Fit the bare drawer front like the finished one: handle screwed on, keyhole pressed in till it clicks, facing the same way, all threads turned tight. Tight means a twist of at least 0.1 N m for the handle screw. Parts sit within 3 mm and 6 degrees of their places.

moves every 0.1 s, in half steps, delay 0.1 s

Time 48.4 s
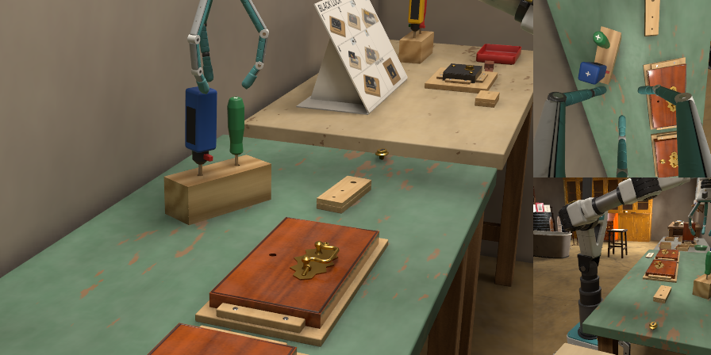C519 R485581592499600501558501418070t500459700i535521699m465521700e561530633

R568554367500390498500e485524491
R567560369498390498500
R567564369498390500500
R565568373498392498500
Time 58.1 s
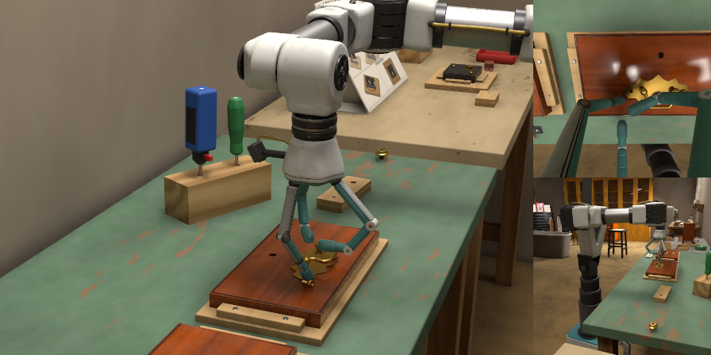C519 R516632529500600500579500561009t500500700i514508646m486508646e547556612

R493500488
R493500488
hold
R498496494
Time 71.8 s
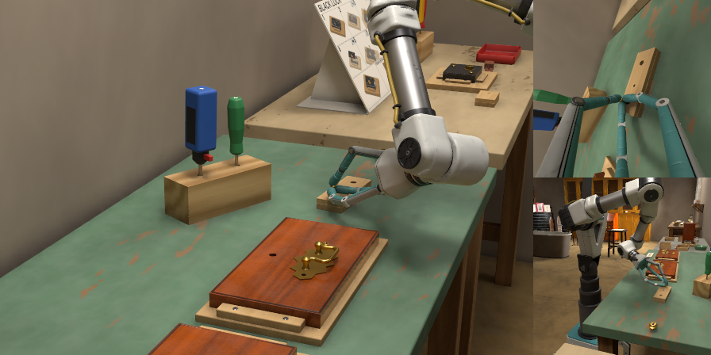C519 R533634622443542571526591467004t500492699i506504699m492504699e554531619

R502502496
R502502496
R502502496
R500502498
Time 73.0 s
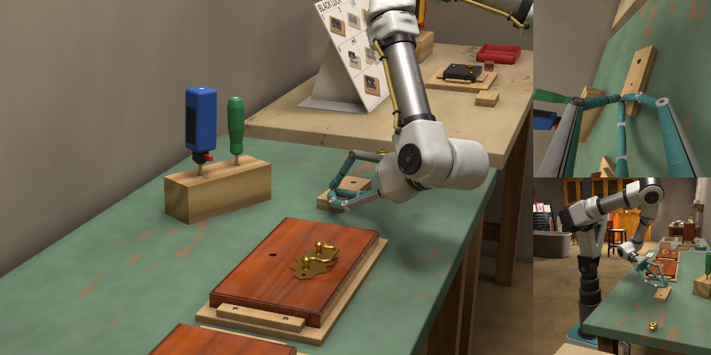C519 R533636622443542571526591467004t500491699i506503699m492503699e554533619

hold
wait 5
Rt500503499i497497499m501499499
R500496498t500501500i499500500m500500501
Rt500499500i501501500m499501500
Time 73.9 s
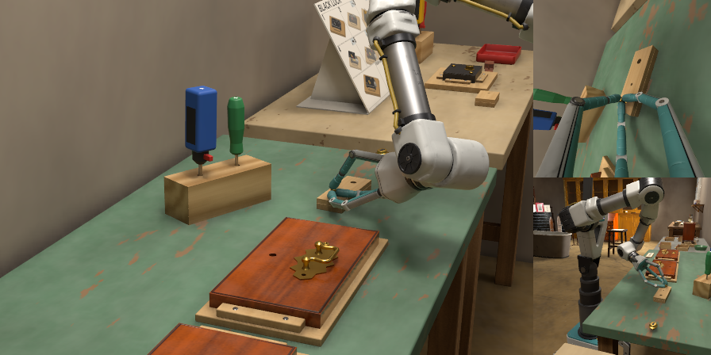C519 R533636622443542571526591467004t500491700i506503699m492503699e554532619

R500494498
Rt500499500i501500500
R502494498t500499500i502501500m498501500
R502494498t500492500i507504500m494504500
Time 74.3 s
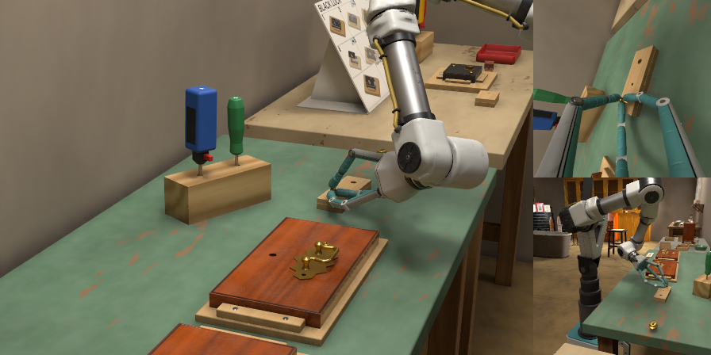C519 R533635622443542571526591467007t500489700i508504700m491504699e554532619

R502494496i508505500m493504500
R505492492m495504500
R511490485
R517486481i502502500
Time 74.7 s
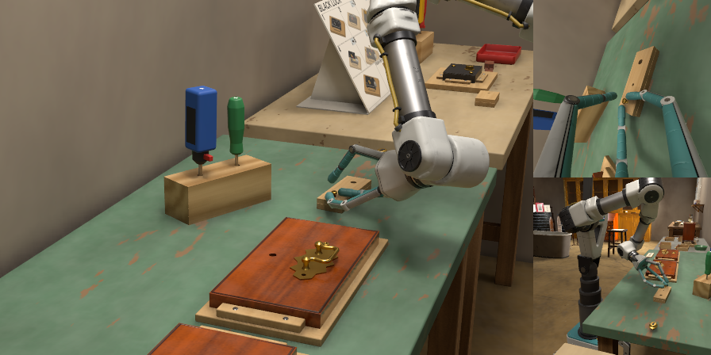C519 R533635622443542571526591467022t500482700i514508699m485508699e554532619

R518484477
R520482474498500498500
R518478475494500494500
R515472483483498483500
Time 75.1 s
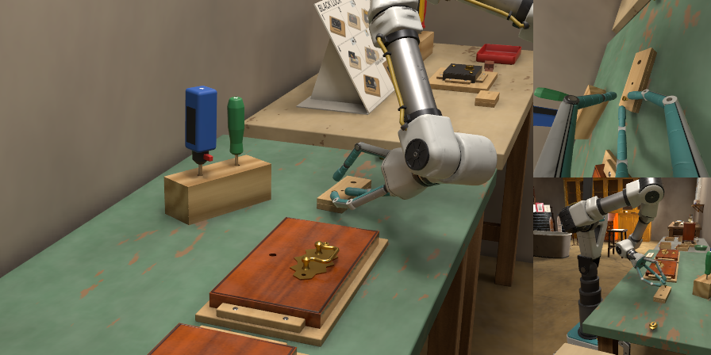C519 R536632619443543571527590467025t500481700i516509699m484509699e554531617

R509468489470496472500e585410592
R504462500457492459500e641386640
R496462506448490450500
R487466513442488446500
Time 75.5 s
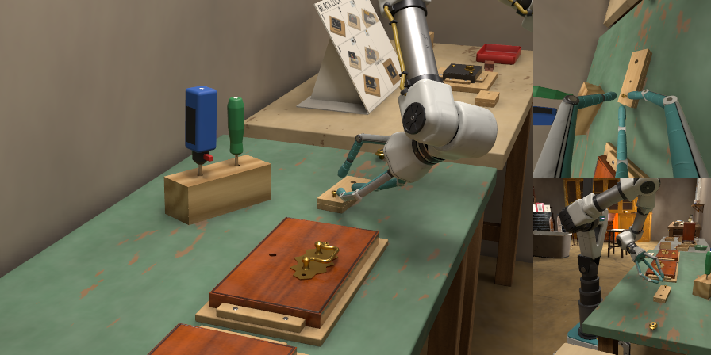C519 R537630617449557564538582457025t500481700i516510699m484509699e563521628

R477472518438488444500
R469480520436486445500e674540664
R466488525434486447500e639584642
R466494529436486447500e596602611
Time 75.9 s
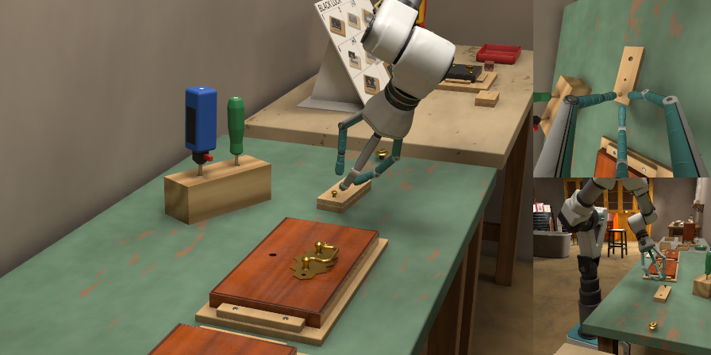C519 R536628619471589536563546437025t500481700i516510699m484509699e597517659

R468498530440488450500
R472500528453490459500
R476502522466492470500
R485502513479494484500
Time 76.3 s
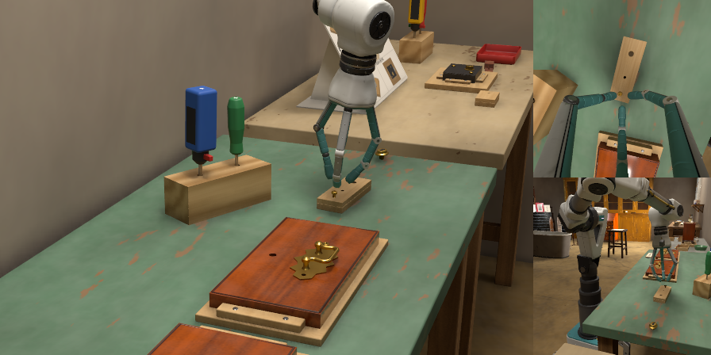C519 R533629622495600506573508432025t500481700i516510699m484509699e603529669

R492500507
hold
hold
hold
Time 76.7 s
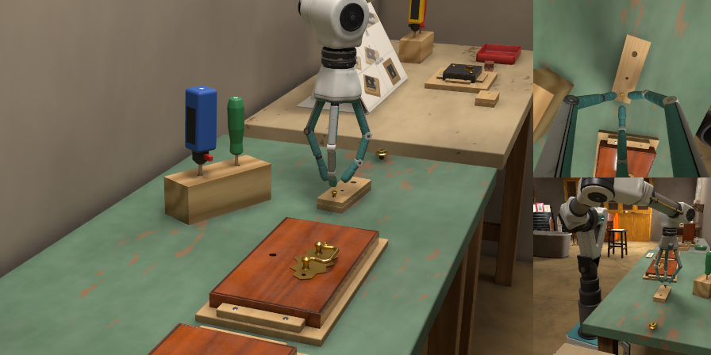C519 R532629623500600499575500433025t500481700i516510699m484509699e603531670

hold
R502514498t500501500i499499500m501500500e498498500
R502526496502500500500t500504499i497498499m503498499e492506501
R502534496t500501500i499499500m501500500e490510501
R502534496t500503500i499499500m502499500e492514503
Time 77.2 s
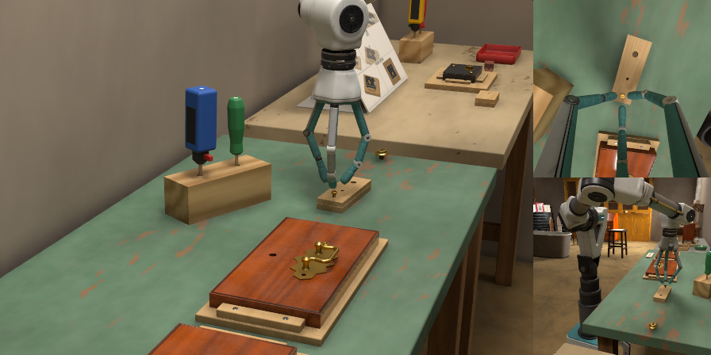C519 R532631623500600500575500433021t500484699i515508699m486508699e602532670

R502524498t500504501i497498501m503498501
R502514498t500505500
Rt500506500i496498500m504497500
Rt500506500i495497500m505497500
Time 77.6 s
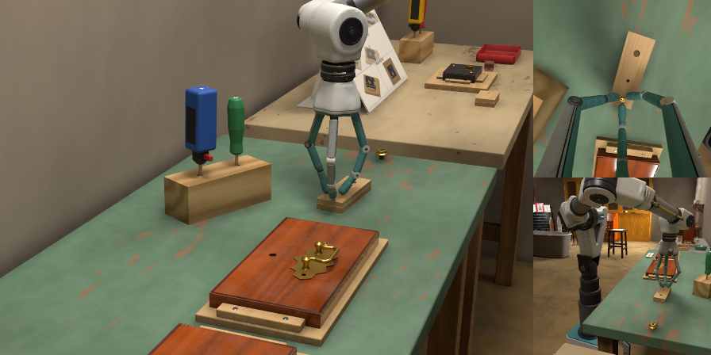C519 R532635623500600500575500434014t500488700i512507700m488507700e601533670

Rt500506500i495498500m505497500
Rt500502499i498499499m502499499
Rt500503498i496498498m504498498
hold
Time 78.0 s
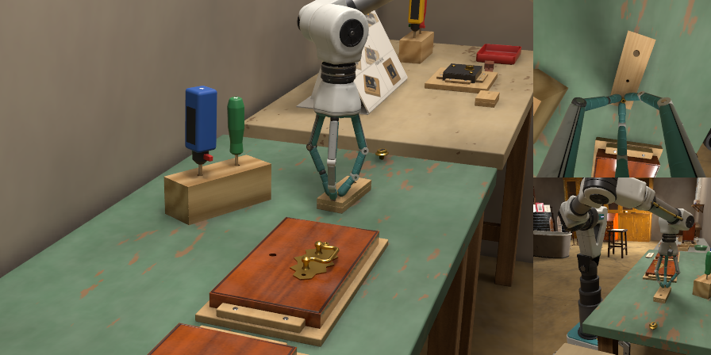C519 R532635623500600500575500434008t500492700i510506700m491505700e601533670

hold
R500482498
R500466496
R499448488
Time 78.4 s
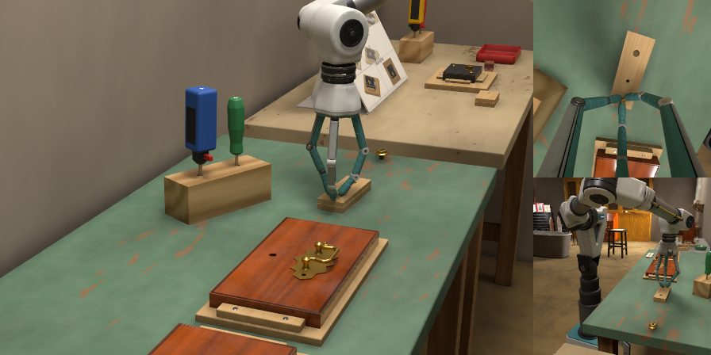C519 R532635623500600500575500434008t500492699i510506700m491505700e601533670

R496436474
R490428443
R481424409
R477430379e438454446
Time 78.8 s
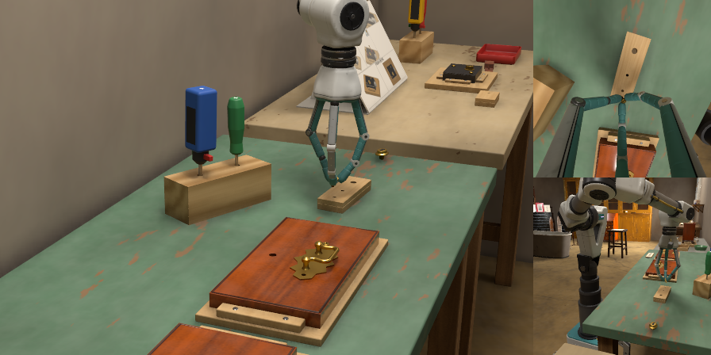C519 R531627620500600500575500434007t500493699i510506700m491505700e601529668

R472438362e423454433
R471450352e416458424
R471460348e414464418
R471468344t500501500m505499498
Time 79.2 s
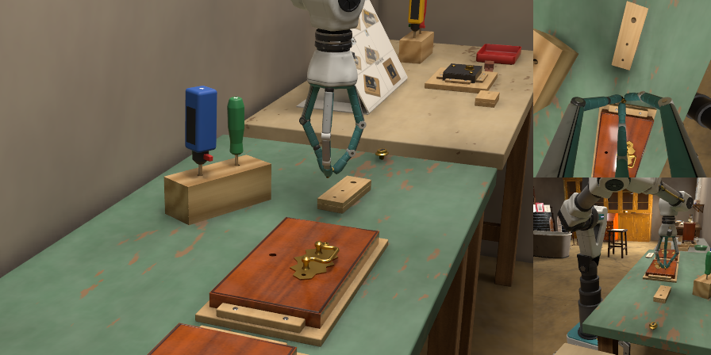C519 R527616598500600501575500434007t500493699i510506700m491505700e587520655

R471474344
R470480342
R470486342m504499499
R470492340i495499498
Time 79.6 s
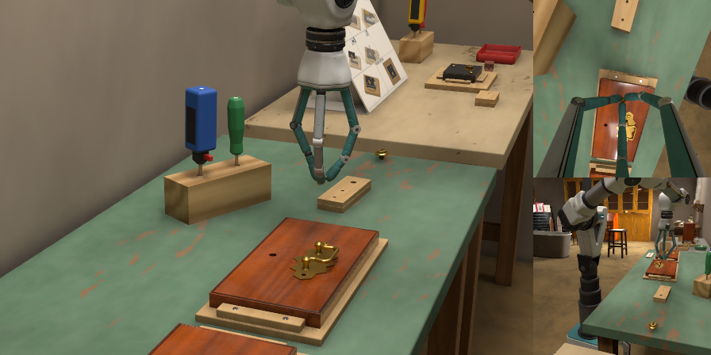C519 R522613575500600501575500434007t500492699i511505700m492505699e573517639

R470500342
R470512342e429506379
R473524350
R477538371
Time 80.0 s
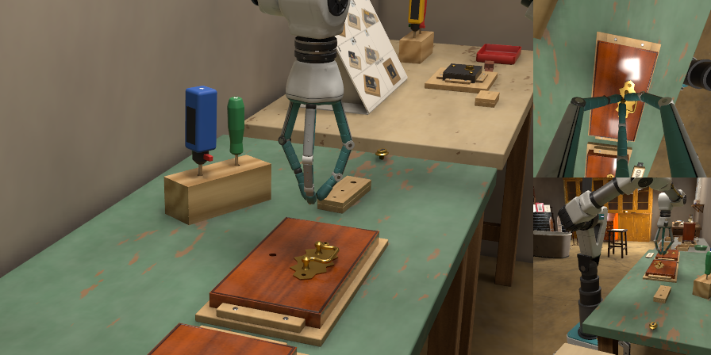C519 R517613551501600501575500434007t500492699i510506699m491506699e561517620

R483548399
R489554437
R496554466
R499550486
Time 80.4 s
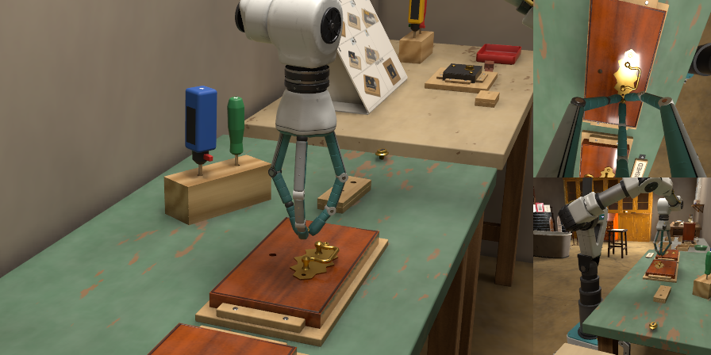C519 R514620536501600501575500434007t500492699i510506699m491506699e555521610

R502544494
R502530498
hold
hold
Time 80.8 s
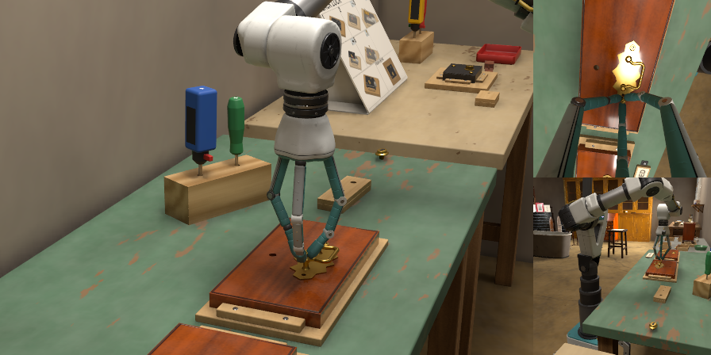C519 R514627535500600500575500434007t500492699i510506699m491506699e554524609

hold
hold
R500500498496500496500
R498502500491500491500
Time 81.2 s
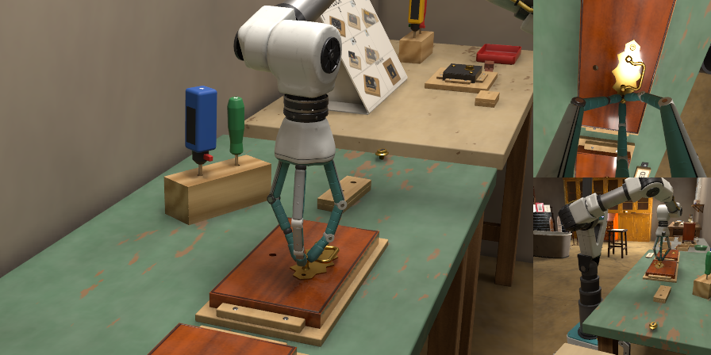C519 R514627535500600500575500434007t500492699i510506699m491506699e554525609

R496504502483500483500
R494504504476500478500
R494504504472500472500
R494504504470500470500m504498499
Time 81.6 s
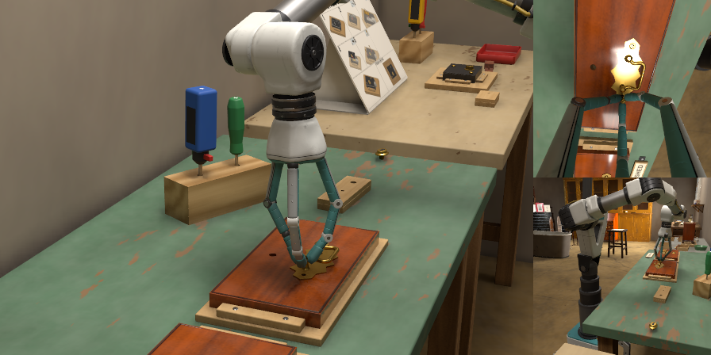C519 R514628535511599489574485434007t500492699i510506699m491506699e553532615

R494506504470500470500
R494506504470500470500
R496506504474500476500
R496506502481500481500
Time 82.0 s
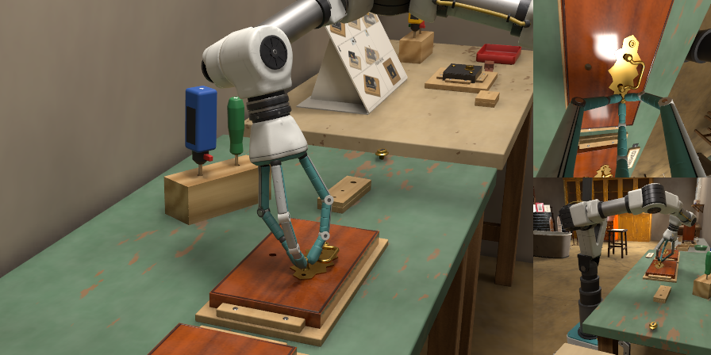C519 R514629535526593474570463438007t500492699i510506699m491505700e552544621

R498504500487500489500
hold
hold
hold
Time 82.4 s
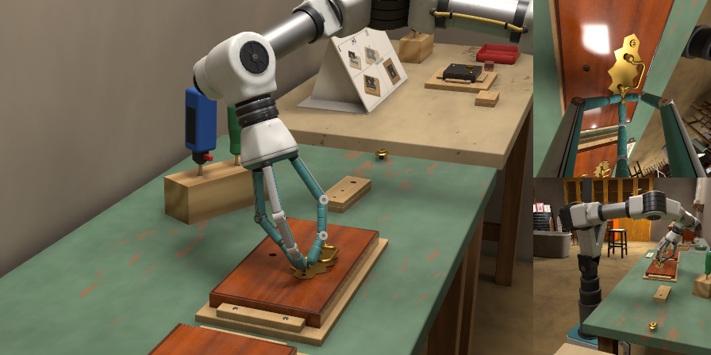C519 R514629535530590469568457441007t500492700i510506699m491505700e551548622

hold
R502500498
R502502498
R502504498
R502504496
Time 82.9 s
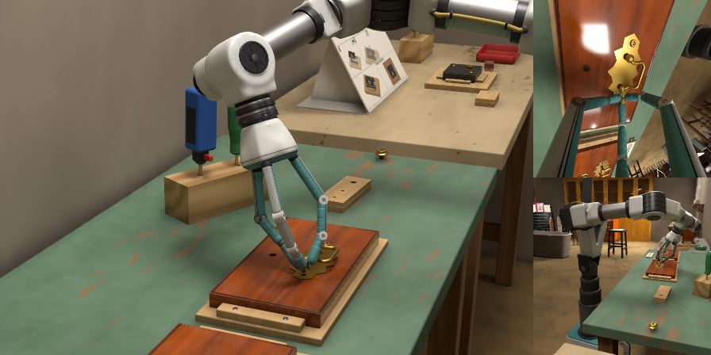C519 R514629535530590469568457441007t500492700i510506699m491505700e551548623

R502504496
R502504498
R502504498
R502504498
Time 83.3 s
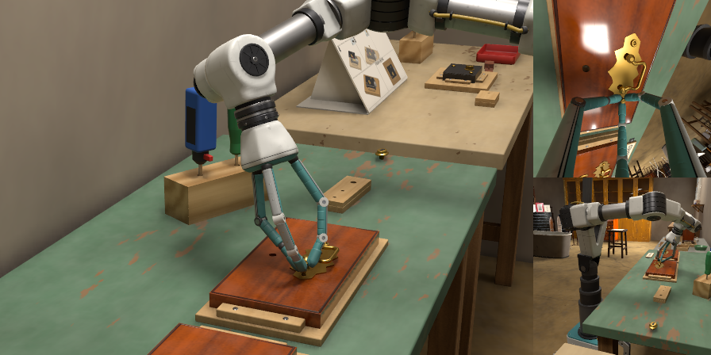C519 R514630535530590469568457441007t500492700i510506699m491505700e551549623

R502504498
hold
hold
hold
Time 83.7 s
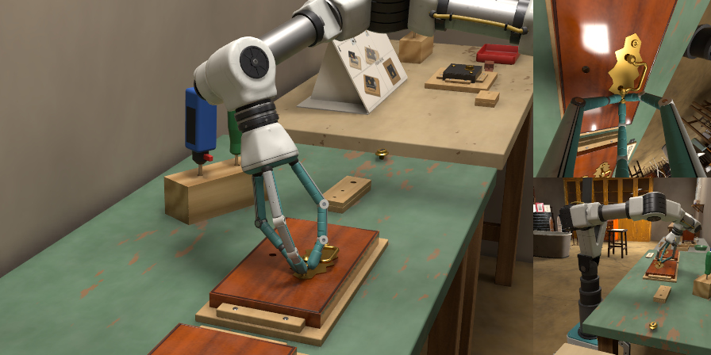C519 R514631535530590469568457441007t500492700i510506699m491505700e551549623

hold
R502498498504500502500
R504498496506500506500
R504498494511500507500i497498499m504497498
R506498494513500511500
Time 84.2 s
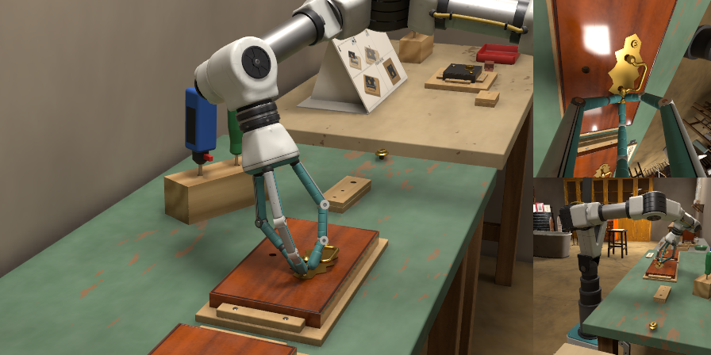C519 R514631535529591471569459440007t500492700i510506699m491505700e551548622

R506498494513500511500
R505498492513500513500
R505498492513500513500
R505498492513500513500
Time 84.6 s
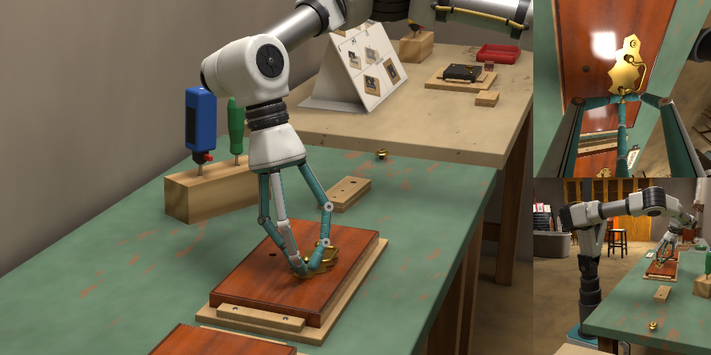C519 R514631535523595478571468437007t500492700i510506699m491505699e551543620

R504498494511500511500
hold
Rm504499498
R502500498
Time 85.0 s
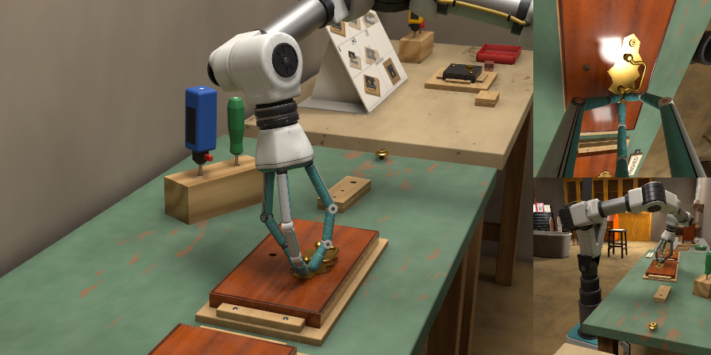C519 R514631535518597482572474436007t500492700i510506699m491505699e551539618

hold
hold
Ri498498499m502499499
Rt500501500i499499500m501499500
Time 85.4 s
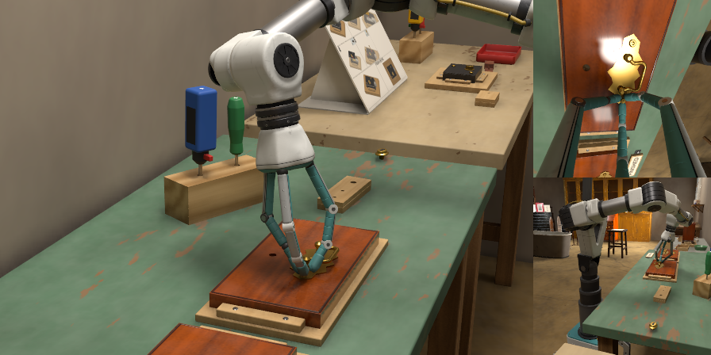C519 R515631535518597482572474436007t500492700i510506699m492505699e551539618

R502498498t500499500i501500500m499500500
Rt500498500i501501500m499501500
Rt500497500i502501500m498501500
R500498498
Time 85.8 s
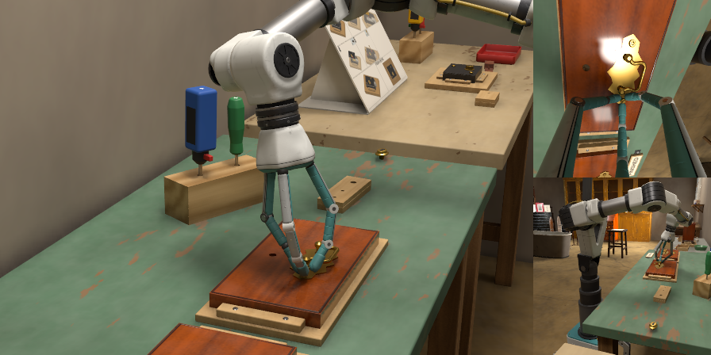C519 R515631535518597482572474436010t500490699i511506699m490506699e552539618

Rt500497500i502501500m498501500
Rt500496500
R500496496t500496500
R502496496t500492500i502501500m497501500
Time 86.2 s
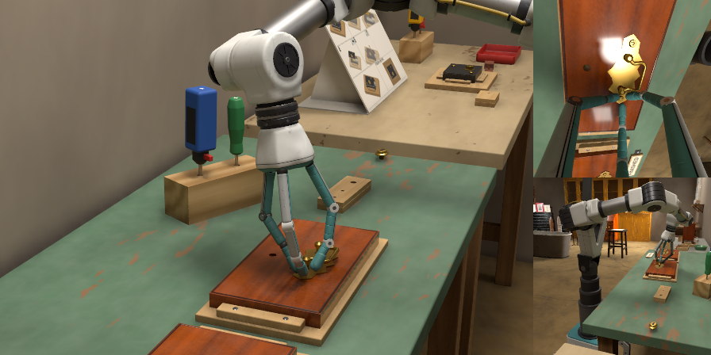C519 R514631535518597482572474436016t500487699i513507699m488507699e552539618

R502494496t500492500
R502492498
R502486498
R500480498t500501500m499501500
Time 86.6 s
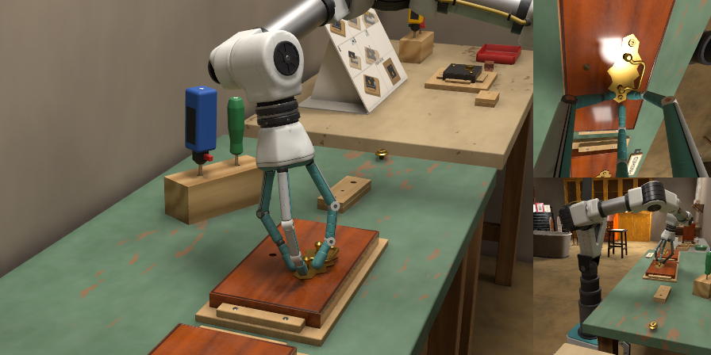C519 R515630535518597482572474436024t500479699i515508699m486508699e552539618

R502474498t500503500
R500474498t500503500
R502476498t500502500
hold
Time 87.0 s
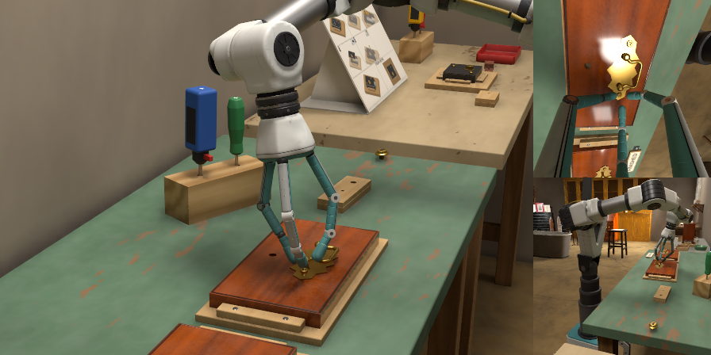C519 R515627535518597482572474436022t500482699i515508699m485509699e552537618

hold
hold
hold
R498478502
R495456508502502502500
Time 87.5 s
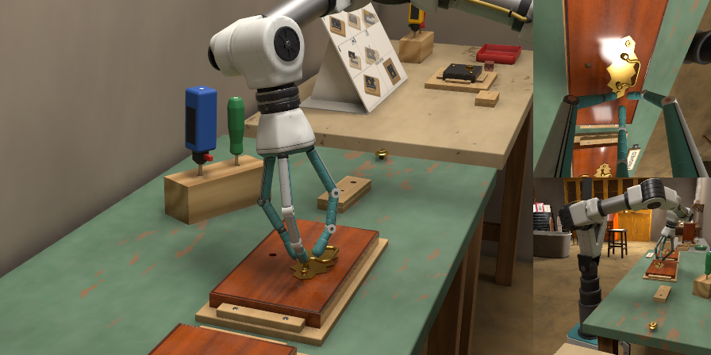C519 R515626535518597482572474436022t500482699i515508699m485509699e552537619

R486428527504506504500
R477408548506510506500t500497500i503502500m497502500
R465400571508516505500t500491500i508505500m492504500e534442530
R456398589508522505500t500486500i513508500m488507500e539442533
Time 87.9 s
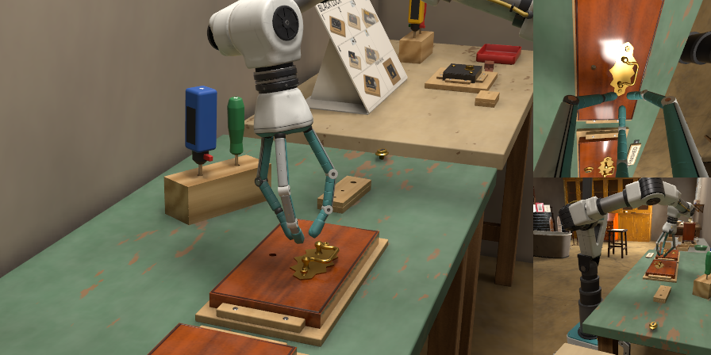C519 R513618538516597483571476434024t500482699i515509699m484509699e555532620

R449404602508528505500t500484500i515509500m486508500
R446412608508530505500t500485500i514508500m487508500
R444418614508532505500
R442424617510534505500
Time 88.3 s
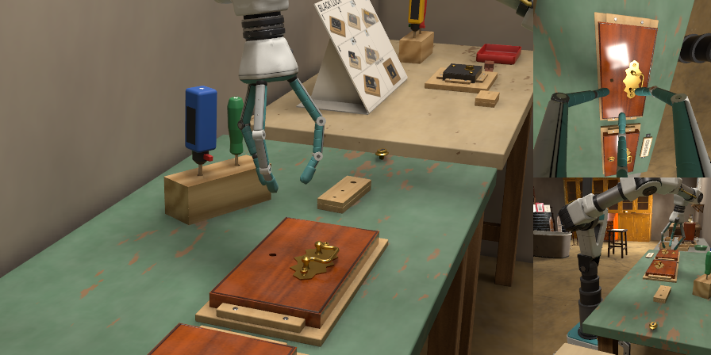C519 R504601555511598485561482423065t500461699i534519700m467519699e562522627

R440430619510534505500
R441434621510534505500
R439438623510534505500
R437440625510534503500
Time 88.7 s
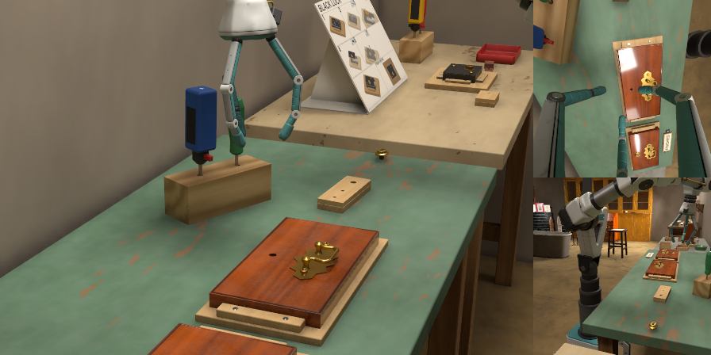C519 R494591574506599489547487412070t500459699i536521700m465521699e566518631

R437446625512532503500
R437450625512532503500
R435456625512530503500
R437462625512526503500
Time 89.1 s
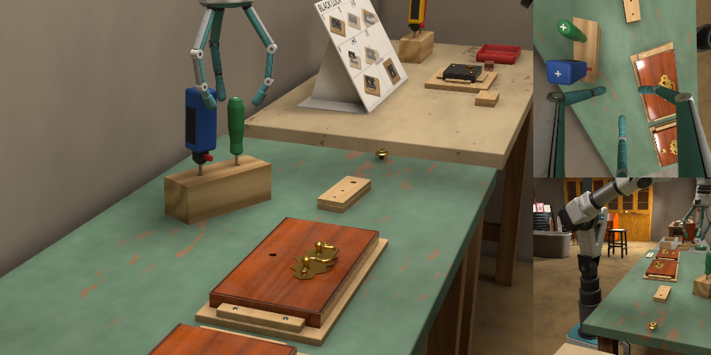C519 R484583594503600493531493405070t500459699i536521700m465521699e566518630

R440474617510518503500
R449488602510512501500
R463504571508506501500
R479518544
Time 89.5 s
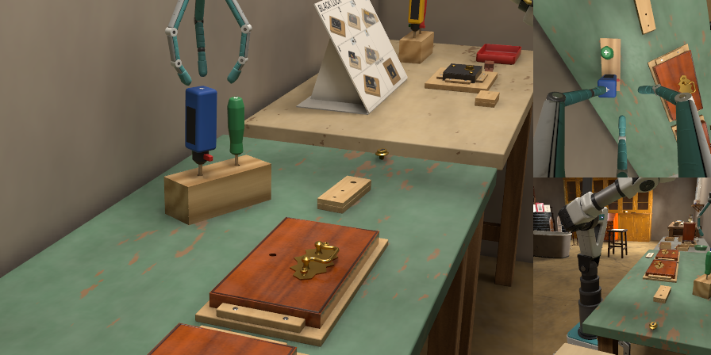C519 R475579612502600497521497402070t500459699i536521700m465521699e561522626

R489518519
hold
hold
hold
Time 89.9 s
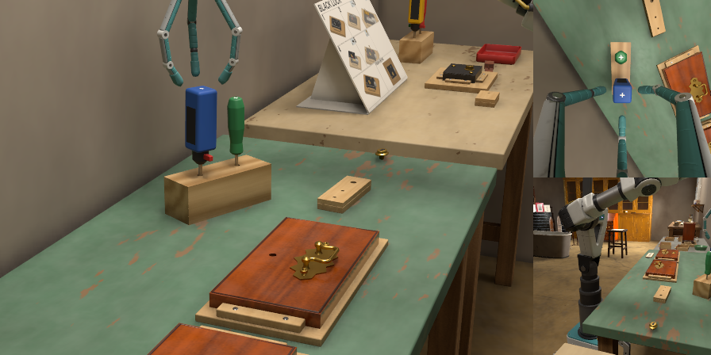C519 R472582616501600499520499402070t500459699i536521700m465521699e560524625

R504500496502500500500
hold
hold
R506514498500502502500
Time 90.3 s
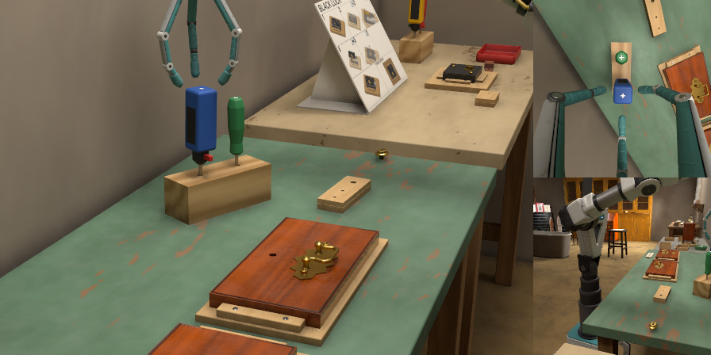C519 R473582617501600500521500402070t500459699i536521700m465521699e560524625

R508534499
R508564499500504502500e508514529
R506588498500504502500
R504600496
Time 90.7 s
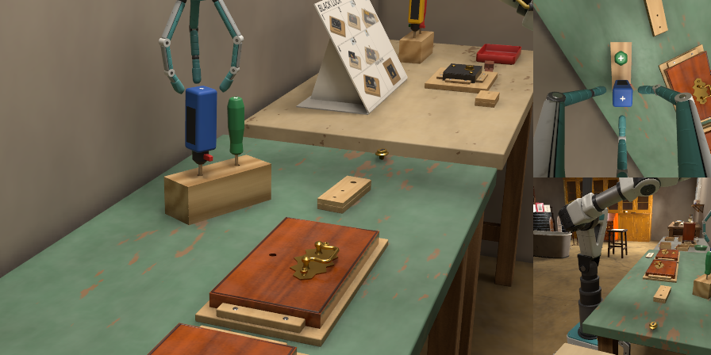C519 R473586617501600500520500402070t500459699i536521700m465521699e561524628

R502596496500504502500
R502576498
R502554498t500502500i498499500m502499500
R502530496t500505500i496498500m504498500
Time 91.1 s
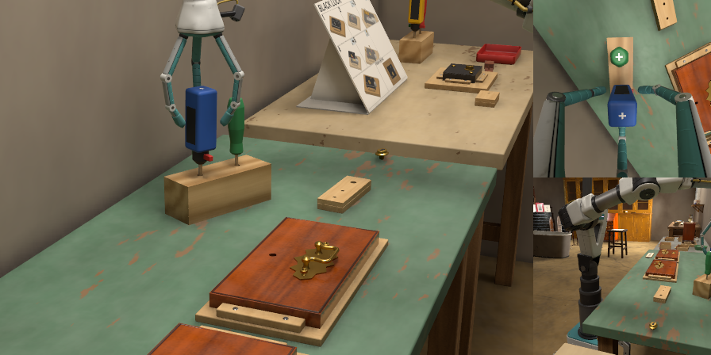C519 R473602617500600500517500402070t500459699i536521700m465521699e562529633

R504516496
Rt500505500i496497500m504498500
R502502498t500505500i496497500m504497500
Ri496497500
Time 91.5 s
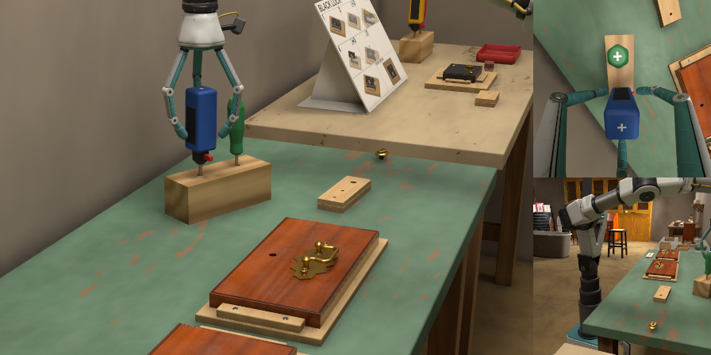C519 R473605617500600500517500401061t500464699i532519700m469519699e562530634

Rt500505500i495498500m504498500
Rt500505500i495498500m504498500
Rt500500501i495498500m504498500
Rt500499500i495497500m504498500
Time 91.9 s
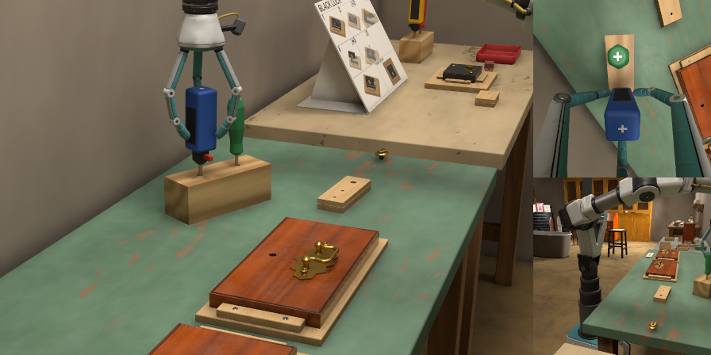C519 R473606617500600500517500401048t500469700i526515700m474515699e562530634

Ri500499500m504498501
Rm504498500
Rt500511498i488494497m510494497
Rt500520495i476486492m521488492
Rt500527492i467481487m531482487
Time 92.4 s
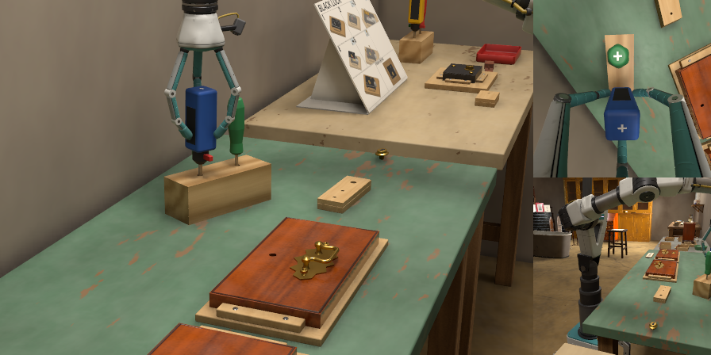C519 R473606617500600500517500401044t500470699i524514700m477513699e562530634

Ri468480487
Rt500524493
Ri470479487
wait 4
R504494498i470478487m530484488
hold
hold
R504474498
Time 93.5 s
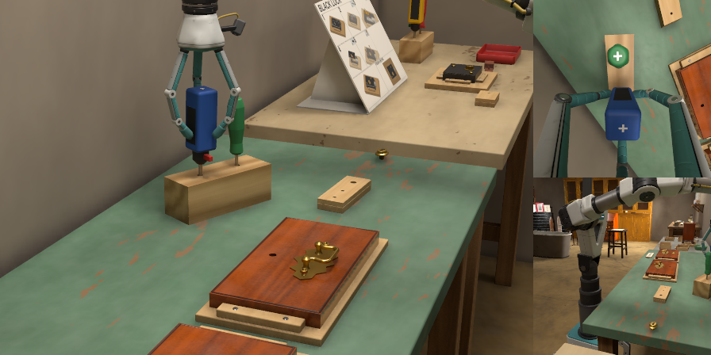C519 R473606617500600500517500401041t500472698i523515699m478513699e562530634

R504452496
R502422496
R504404496
R502396496
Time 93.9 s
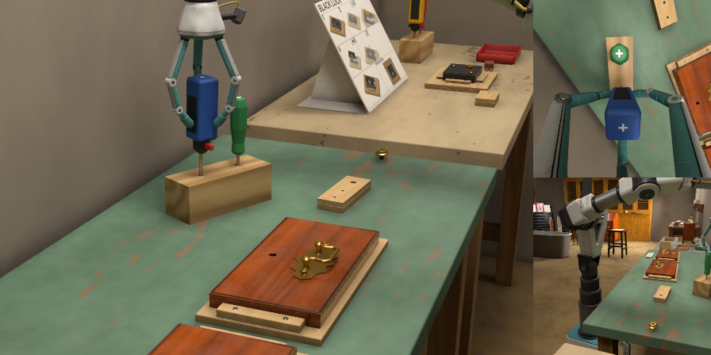C519 R473597617500600500517500401041t500472699i523514699m479513699e563527632

R502392494
R509390483
R518390467
R535404435
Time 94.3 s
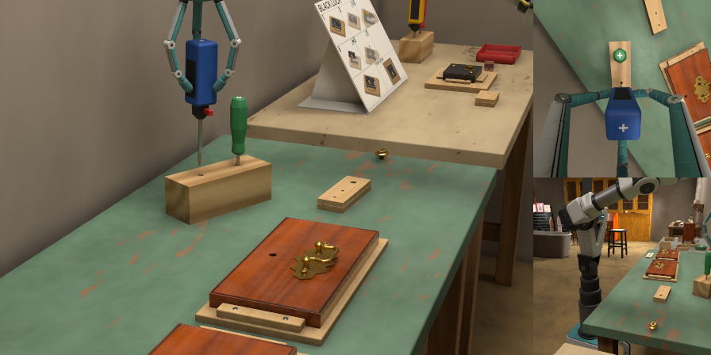C519 R474583616500600500517500401041t500472699i523514699m479513699e563523629

R549420404m529485489
R563444377502500498500e527442482
R570464365
R572480358
